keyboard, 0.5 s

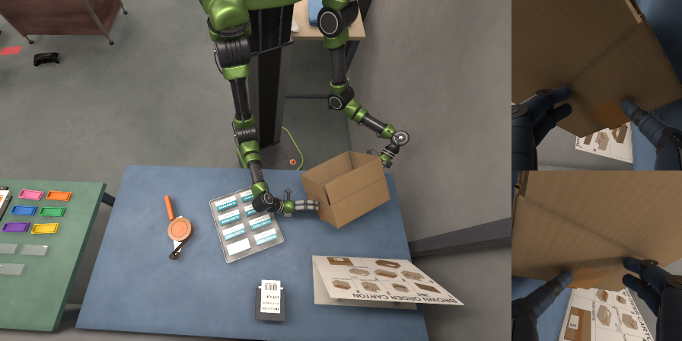R 234 1010 282, 100 -4 -6, -4 -100 -5, 60, tips 0 -38 145, 12 39 146, -12 38 147. L 512 1008 430, -67 -9 -73, 2 99 -13, 60, tips 0 39 146, 12 -38 146, -12 -37 146. Base. Camera 1910, -2 91 42, 100 3 0

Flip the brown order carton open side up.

R> d15 f16 s8 i19 e3 j12 x1 thumb 0 -1 1 L> d6 f16 w8 i20 q14 j11
